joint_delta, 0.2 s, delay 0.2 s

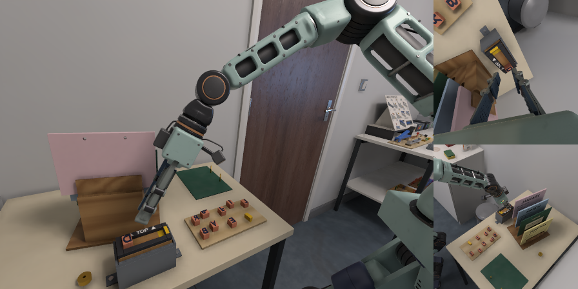R joints 34 45 46 96 -23 28 -6, 659 70 154, 38 32 -87, -38 91 17, 34. Torso joints 334. Base. Camera 480 392 433, 12 -93 -35, -99 -15 7

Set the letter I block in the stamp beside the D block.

R571457466581650463685500 B500500500
